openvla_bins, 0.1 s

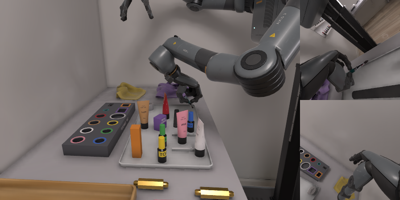R -54 -348 861, 4 95 31, -99 0 14, 96, tips 17 -13 122, 29 106 123, 6 107 125, -18 107 121. L 158 10 841, 8 86 50, -97 18 -15, 0, tips 18 -37 108, 25 -58 110, 6 -44 67, -13 -41 60. Camera 1108, -4 -95 -31

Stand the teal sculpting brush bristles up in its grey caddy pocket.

128 128 128 128 128 128 255 128 128 128 128 128 128 128 128 128 128 128 128 123 114 123 127 124 120 0 128 128 128 128 128 128 128 128 128 128 128 128
